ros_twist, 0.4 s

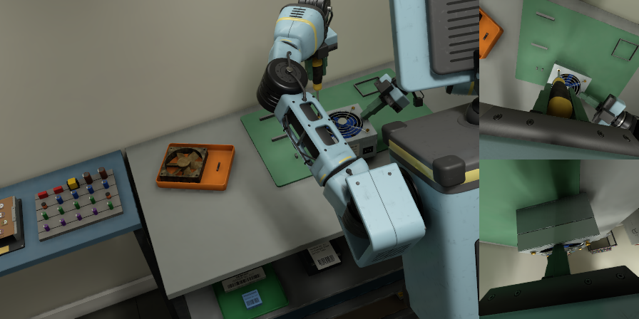R 553 22 113, 2 81 -59, -100 2 0, 0. L 616 149 265, 0 0 -100, 13 -99 0, 31. Base. Camera -572 575 1235, 69 -10 -71, -26 -96 -13

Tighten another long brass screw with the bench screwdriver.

right_twist: {linear: {x: 0.000, y: 0.000, z: 0.000}, angular: {x: 0.00, y: 0.00, z: 0.00}}
right_gripper: {position: 0.000}
left_twist: {linear: {x: -0.004, y: -0.008, z: 0.000}, angular: {x: -0.01, y: -0.02, z: -2.21}}
left_gripper: {position: 0.000}
cmd_vel: {linear: {x: 0.000, y: 0.000}, angular: {z: 0.000}}
